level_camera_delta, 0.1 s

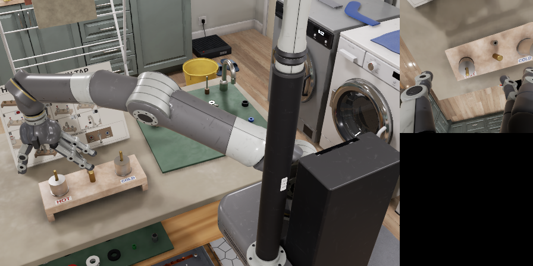R -465 883 994, 1 100 2, 100 -2 9, 152, tips 0 -90 177, 30 122 160, 0 90 178, -30 120 162. Base. Camera 1054, -1 61 79, 100 2 0

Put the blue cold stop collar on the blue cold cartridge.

R500500500t500501499i500503498m500496500r500505496 B500500500
